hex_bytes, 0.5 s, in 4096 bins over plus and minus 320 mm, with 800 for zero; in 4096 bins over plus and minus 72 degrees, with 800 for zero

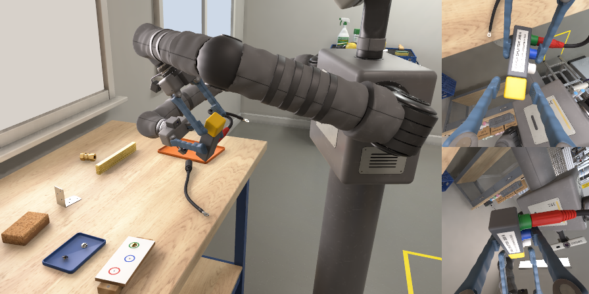R -24 419 1050, 78 -5 -63, 58 -34 74, 62. L -22 344 1001, 59 80 -8, 58 -35 73, 66. Camera 619, 1 39 92, 100 -2 0

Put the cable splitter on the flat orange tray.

8D990465183F9687729397FF8036E8800800800777
